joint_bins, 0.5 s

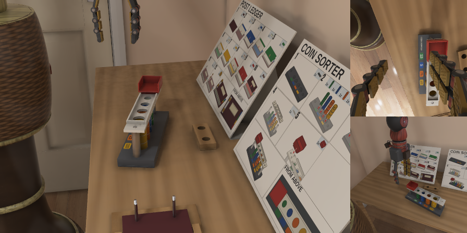R joints 44 2 33 114 0 31 78, 334 -293 1001, 0 -1 -100, 85 -53 1, 76. Torso joints 292. Base. Camera -9 -1383 1302, 38 82 -43, 90 -43 -3

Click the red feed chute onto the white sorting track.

128 125 128 131 128 128 128 146 128 128 128 128
